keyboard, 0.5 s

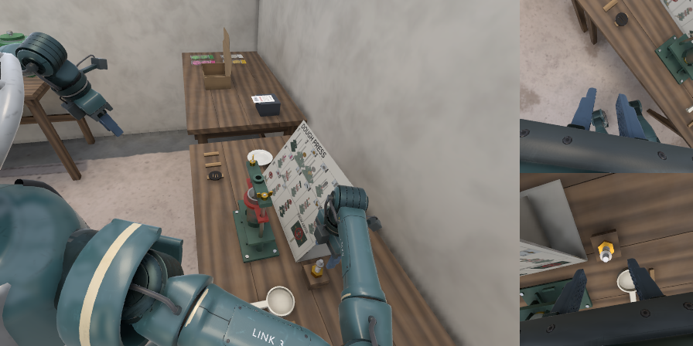R 206 591 352, 0 100 2, 24 2 -97, 60. L -363 371 563, 20 94 27, 79 0 -61, 30. Base. Camera 749, 4 67 74, 100 -5 0

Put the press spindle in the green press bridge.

R> f12
